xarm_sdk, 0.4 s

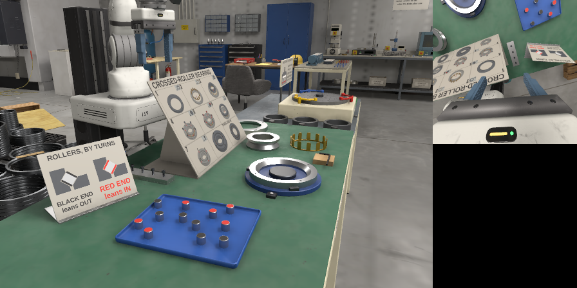R 363 -169 327, -1 -1 -100, -5 -100 1, 82. Base. Camera 1012 -834 389, -54 78 -31, 83 56 -1
arm.set_servo_cartesian([363.0, -169.3, 326.7, 179.7, 0.3, -2.8])
arm.set_gripper_position(634)
base.move(0.0, 0.0, 0.0)

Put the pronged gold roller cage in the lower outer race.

arm.set_servo_cartesian([411.3, -84.8, 291.0, 180.0, 0.2, -3.9])
